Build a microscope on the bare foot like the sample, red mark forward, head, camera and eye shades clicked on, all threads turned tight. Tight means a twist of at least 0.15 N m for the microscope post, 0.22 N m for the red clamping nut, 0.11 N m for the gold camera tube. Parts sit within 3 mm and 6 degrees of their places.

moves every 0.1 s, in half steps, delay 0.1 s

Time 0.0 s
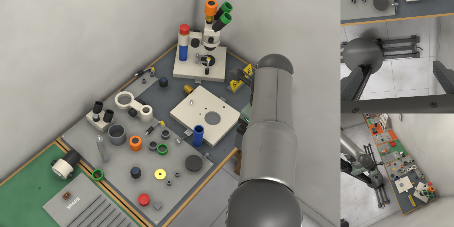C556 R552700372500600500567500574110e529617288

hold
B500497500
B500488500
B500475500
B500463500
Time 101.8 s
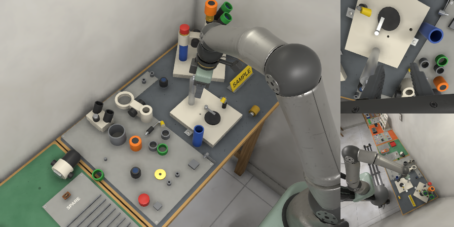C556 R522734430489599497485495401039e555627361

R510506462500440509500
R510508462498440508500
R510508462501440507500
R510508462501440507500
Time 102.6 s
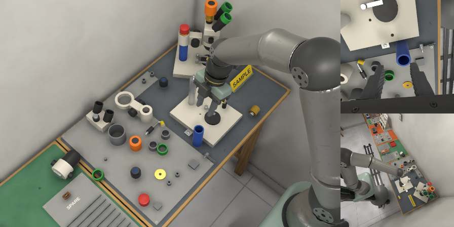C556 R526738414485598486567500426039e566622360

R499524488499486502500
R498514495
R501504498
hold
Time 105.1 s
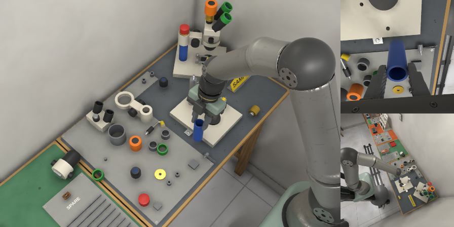C556 R522747408487598485576500434032e562625363

R494404551498466499500
R492396563498458499500
R491396571500456500500
R490402582500454500500
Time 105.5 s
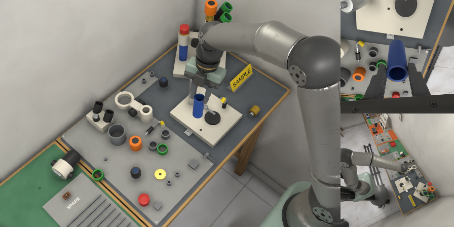C556 R521725420492598482590500457032e565623362

R488414590500456500500
R487436597499460502500
R490460591499466502500
R492492565500476500500
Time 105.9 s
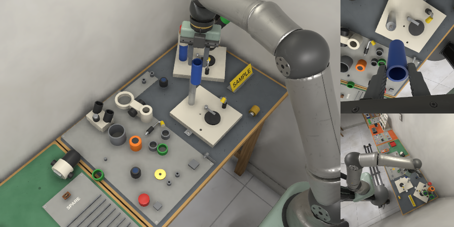C556 R519708440497598480599500487032e562629372

R494516535500488500500
R497516514
hold
hold
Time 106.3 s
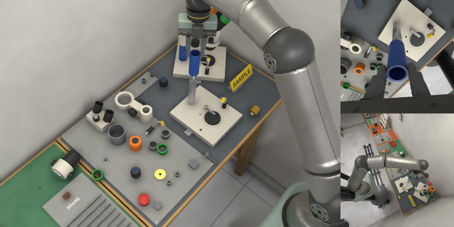C556 R518710447499598479600500495032e559635380

hold
R499514497502498501500
R501526498
R501526498
R501522498
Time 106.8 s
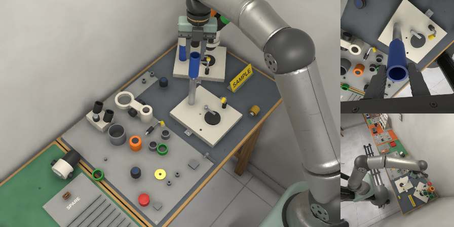C556 R518712447499598480600500496032e559635380

R501514498
R500504500
hold
hold
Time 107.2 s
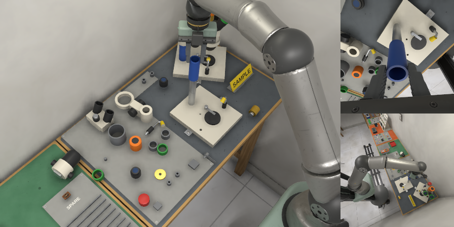C556 R518716447499598480600500496032e559636380

R500502500
R500506500
R500510500
R500510500
R500508500
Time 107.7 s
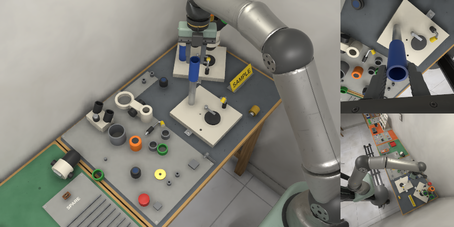C556 R518717447499598480600500496032e559636381

R500508500
R500508500
hold
hold
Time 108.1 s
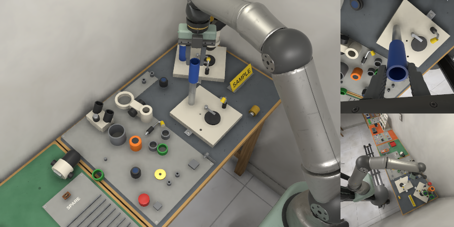C556 R518719447499598480600500496032e558636381

hold
R500520500
R500544500
R500558500
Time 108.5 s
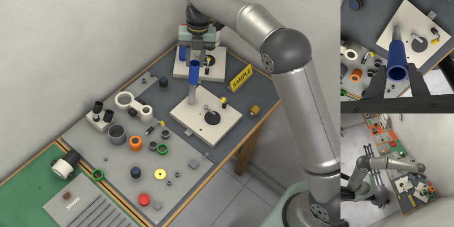C556 R518722447499598480600500496032e558637381

R500560500
R500560500
R498562499
R498562499
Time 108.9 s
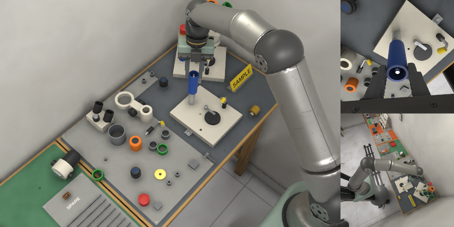C556 R518735447499598480600500496032e556640384

R500560500
R500552500
R500542500
R500524500
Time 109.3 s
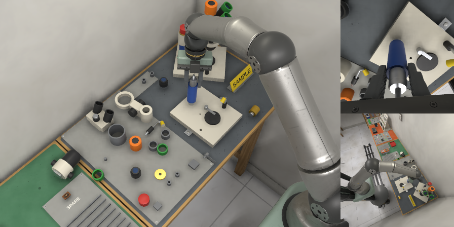C556 R518748447499598480600500496032e554645388

hold
hold
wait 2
R500500500
R500504500
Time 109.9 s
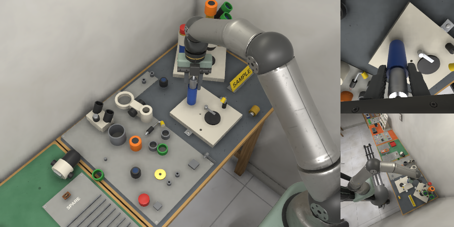C556 R518750447499598480600500496032e553646389

R500508500
R500512500
R500510500
R500506500
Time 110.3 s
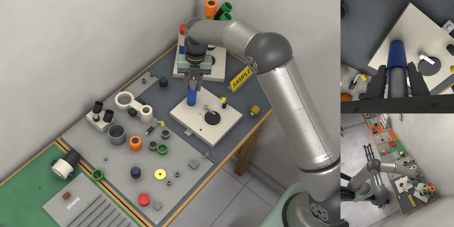C556 R518752447499598480600500496032e553647389

hold
hold
R500500500
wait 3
R500500500500500500516
hold
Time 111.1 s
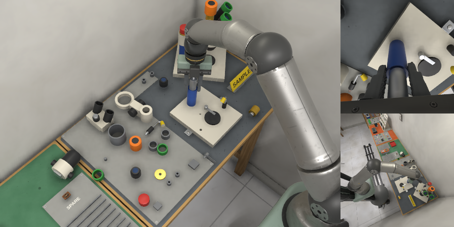C556 R518752447499598480600501496033e553647389

hold
hold
R499494502
R499476506
R500462509
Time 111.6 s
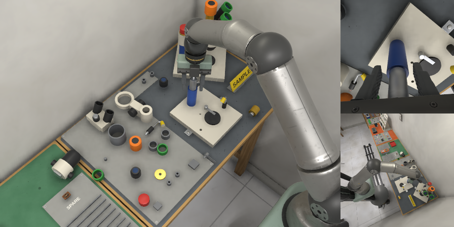C556 R518751447499598480600500496048e553647389

R501462507
R501470507
hold
R502496501
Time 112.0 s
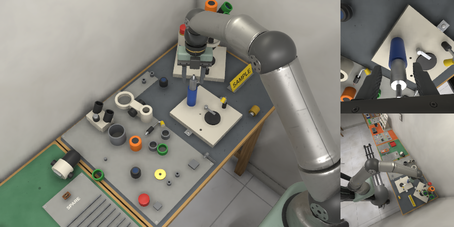C556 R518743449499598480600501496048e554645388

hold
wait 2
R501500503 B500501500
R504500504 B500503500
R505500507 B500504500
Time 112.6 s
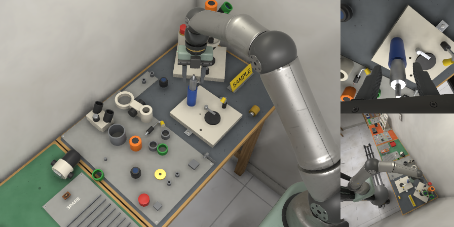C556 R519743449499598480600501496048e554644388

R507500508 B500506500
R510500512 B500507500
R512500513 B500509500
R512500515 B500510500
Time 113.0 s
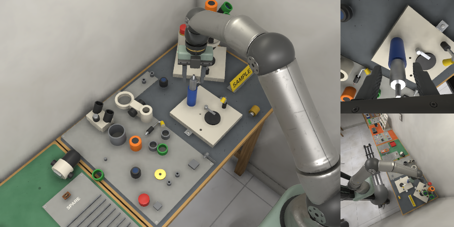C556 R519743449499598480600501496048e553645387

R514500516 B500511500
R516502517 B500512500
R520502519 B500513500
R519500521 B500514500
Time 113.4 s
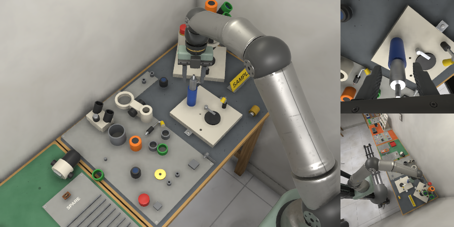C556 R519743449499598480600500496048e551646386

R518498522 B500515500
R520500523 B500516500
R522500522 B500516500
R522500522 B500516500
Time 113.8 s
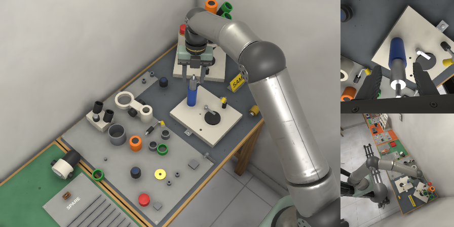C556 R519743449499598480600501496048e549648384

R521500524 B500516500
R521500524 B500517500
R521500524 B500517500
R521500524 B500516500
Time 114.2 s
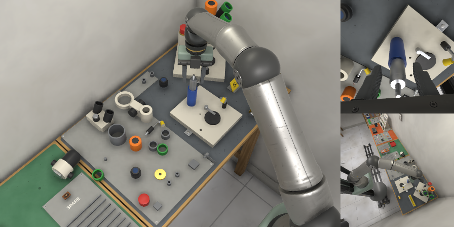C556 R518743448499598480600501496048e546650381

R520502523 B500515500
R518500522 B500515500
R519500521 B500514500
R520500519 B500513500
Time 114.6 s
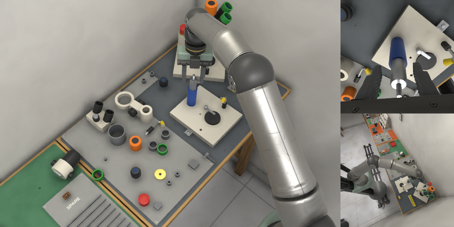C556 R518743448499598480600501496048e543653379

R517500520 B500512500
R514500516 B500511500
R513500513 B500510500
R512500513 B500509500
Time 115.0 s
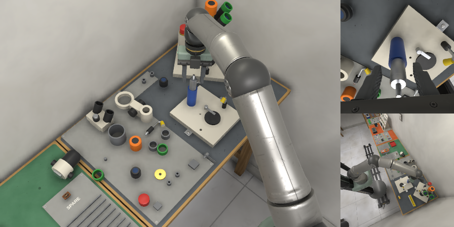C556 R518743448499598480600501496048e541655378

R508502511 B500508500
R508500511 B500506500
R507500508 B500504500
R504500504 B500503500
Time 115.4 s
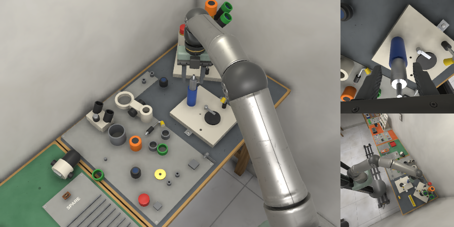C556 R518743448499598480600501496048e540657377

hold
hold
hold
R503476495503502499500
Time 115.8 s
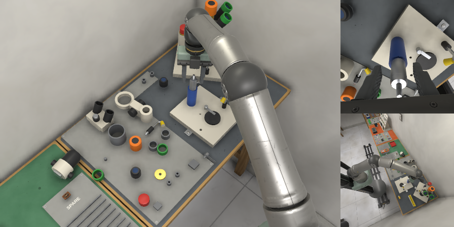C556 R518743448499598480600501496048e540657377

R505448487503504499500
R506418474505506498500
R508400466508508497500
R510386458509510496500
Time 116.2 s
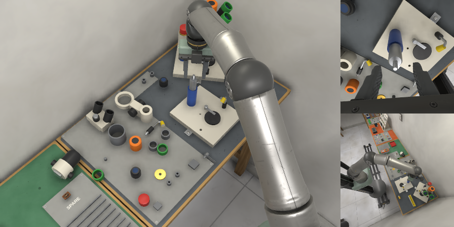C556 R519730445499599483600500493048e541649371

R513380457509512496500
R512378459509512496500
R514378455508512497500
R523382455509512496500
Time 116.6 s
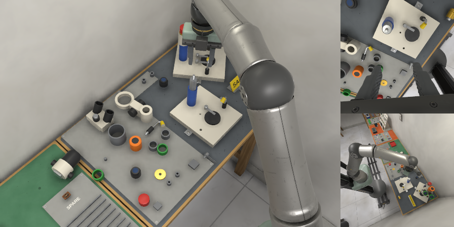C556 R522704435501600491599498484048e544634356

R537388454509512496500
R562406453509512496500
R589430453512514495500
R609458457512514495500
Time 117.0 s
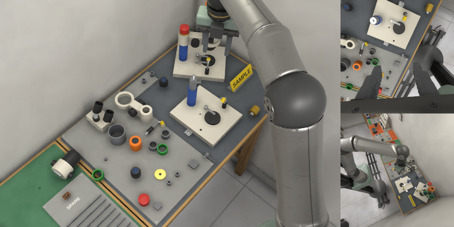C556 R533681425503600499596496474048e551622340

R621480460509512496500
R626498468509512496500
R625512471509512496500
R612542483512514495500
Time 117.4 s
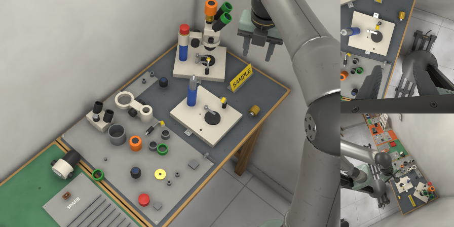C556 R559678416507600506593496464048e563615324

R593574498512516495500
R557600516512516495500
R522616531512514495500
R501624538512512495500
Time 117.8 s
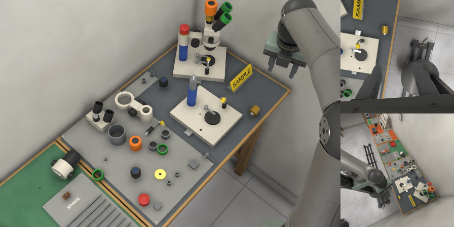C556 R576696417511598514588497453048e567614320

R493624541511510496500
R490626542511510496500
R490626542511512496500
R488624541511512496500
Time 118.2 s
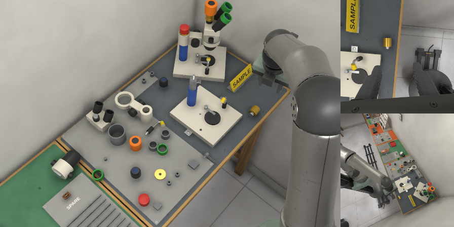C556 R575723426516597520584498446048e560618335

R488624541511512496500
R489616539509510496500
R491602536508508497500
R497576528
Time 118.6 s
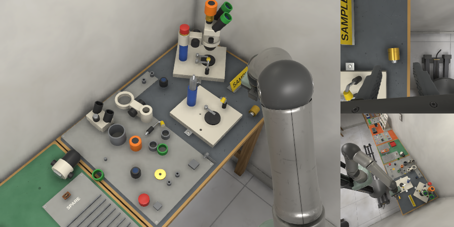C556 R574749434521595525579499439048e551629353

R503552517503502499500
R501526507
hold
hold
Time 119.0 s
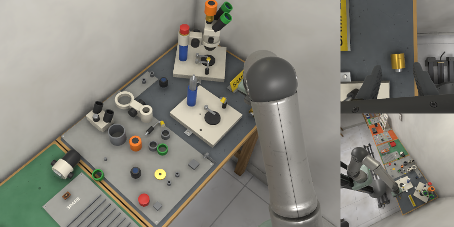C556 R574758437522594526578499438048e548637362

R500500500
R500504500500500500496
R499522497502500501500
R499544497
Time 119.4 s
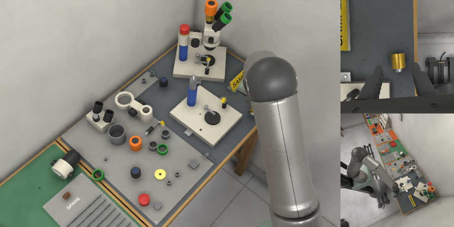C556 R574759437521594527578500438044e548637362

R505558503
R511562510
R508550511
R506532510
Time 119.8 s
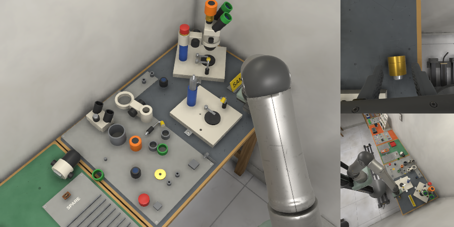C556 R575772438521594527578500438044e547643369

R503516504
R502506501
hold
hold
R500500500500498500460
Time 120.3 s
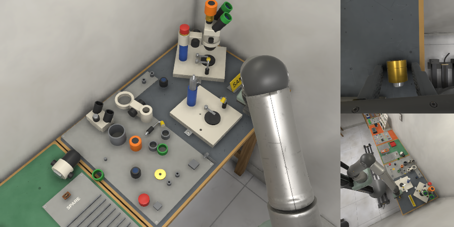C556 R576775439521594527578500438044e548647372

R500500500500498500460
R500498500500500500467
hold
R500496500
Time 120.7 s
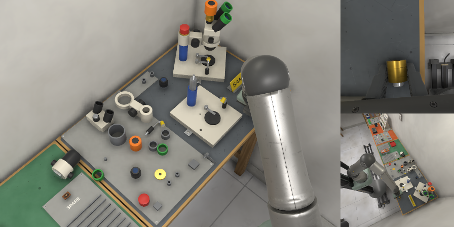C556 R576775439521594527579500438028e548647372

R500480500499502502500
R500464500499506506500
R502472501499514520500
R502488501496524534500
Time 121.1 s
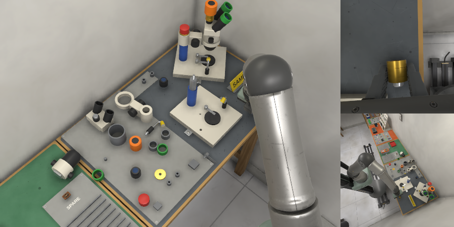C556 R576771439520594527577502436028e550644370

R502498501493530544500
R498500504493534548500
R500502504494536551500
R500502504495536554500
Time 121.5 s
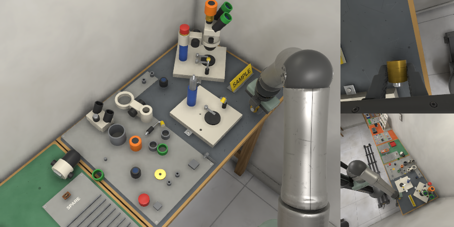C556 R576769439496598521558519421028e571641371

R499500506495536554500
R499498506494536551500
R499498506494536551500
R503498508493536553500
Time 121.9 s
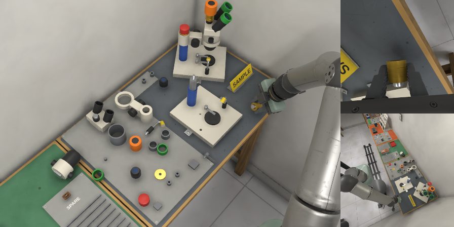C556 R576769440466591523524532408028e595645371

R504498509493536553500
R503496508496536552500
R503494508496536552500
R504496509494536551500
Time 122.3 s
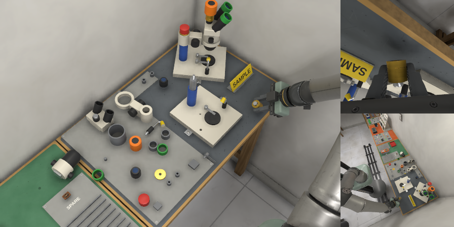C556 R576768442441574533486530406028e616654368

R506496510494536551500
R508494511494536551500
R509494509494532546500
R507498508495528540500e561564473
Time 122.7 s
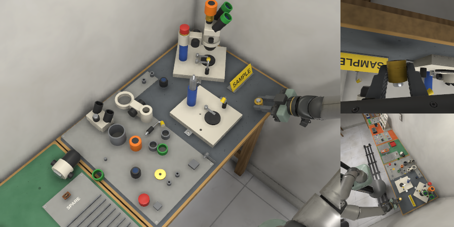C556 R578767445428549549452514414028e633667363

R506512505498520526500
R504524502500510513500
R499518502
R500506500499500502500
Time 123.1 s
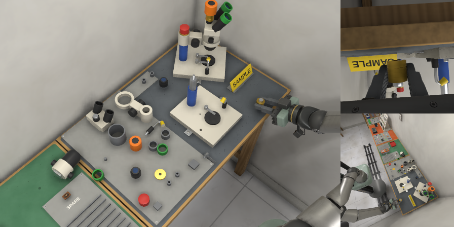C556 R579770446427535559437501422028e643678359

hold
hold
hold
R500506500501500498500
R500510500
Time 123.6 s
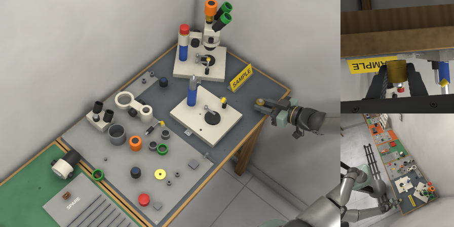C556 R579770446427534559437500422028e643679359

R500510500
R500510500
R498510499
R498510499
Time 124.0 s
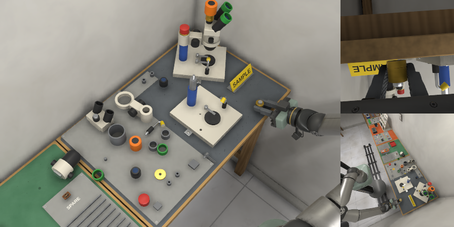C556 R579772446427535559437500422028e644681359

hold
R500500500500500500500
hold
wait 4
R500500500498500499515
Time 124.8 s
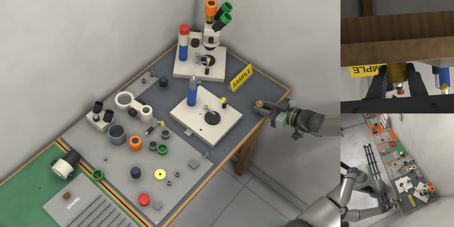C556 R579773446427534559437500422028e644682360

hold
hold
R500502500
hold
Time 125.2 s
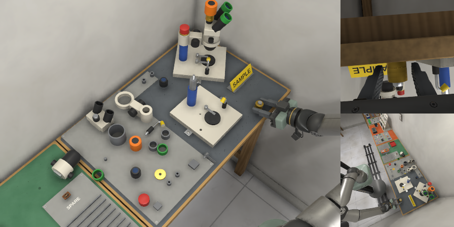C556 R579773446427535559437500422043e643681360

R508490493
R520474483501500498500
R523458469501496494500
R518448455502488487500
